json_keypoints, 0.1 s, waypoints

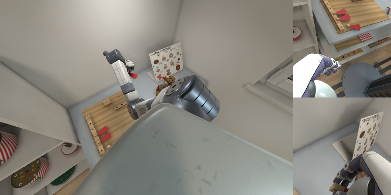R 536 -496 1033, 8 1 -100, -3 -100 -1, 8, tips 15 34 125, 24 56 125, 6 58 125, -10 42 56, -22 42 51. L 151 333 1036, -57 -37 -74, -79 49 37, 96, tips 15 12 123, 21 -106 124, 4 -106 125, -13 -107 122, -28 -104 102. Base. Head -58 55. Camera 88 -61 1550, 30 -49 -82, -85 -53 0
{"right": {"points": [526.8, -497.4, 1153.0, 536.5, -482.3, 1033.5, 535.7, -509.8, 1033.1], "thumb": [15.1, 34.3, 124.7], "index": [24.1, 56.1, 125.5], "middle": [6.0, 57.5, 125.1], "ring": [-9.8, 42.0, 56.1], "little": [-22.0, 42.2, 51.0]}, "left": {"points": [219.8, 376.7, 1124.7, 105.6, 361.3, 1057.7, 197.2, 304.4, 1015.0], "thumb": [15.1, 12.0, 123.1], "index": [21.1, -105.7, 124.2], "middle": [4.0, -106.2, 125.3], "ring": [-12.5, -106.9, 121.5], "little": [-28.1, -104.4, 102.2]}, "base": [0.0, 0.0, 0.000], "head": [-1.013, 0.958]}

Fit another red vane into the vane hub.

{"right": {"points": [493.2, -549.0, 1179.5, 504.8, -541.5, 1059.9, 499.3, -560.7, 1059.9], "thumb": [16.3, 46.6, 121.3], "index": [22.6, 49.4, 123.0], "middle": [5.7, 52.7, 123.1], "ring": [-9.9, 42.1, 56.0], "little": [-20.9, 40.6, 52.2]}, "left": {"points": [219.7, 376.9, 1123.9, 105.7, 361.3, 1056.7, 197.4, 304.3, 1014.4]}, "base": [0.1, 0.6, 0.000], "head": [-1.011, 0.958]}
